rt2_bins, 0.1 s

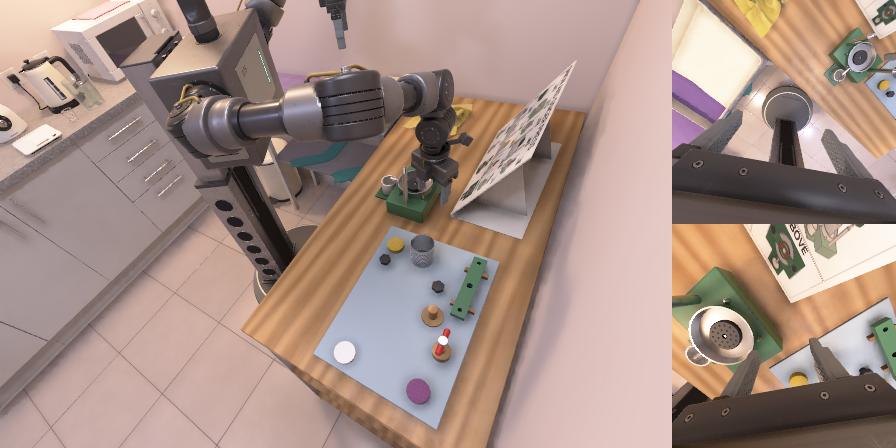R 576 -224 118, 0 0 -100, 64 -77 0, 68. L 368 121 413, 0 0 -100, 0 -100 0, 110. Camera 484 -844 766, -19 63 -76, 98 7 -19

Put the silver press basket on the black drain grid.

0 124 111 129 128 128 128 93 128 128 128 128 128 128 0
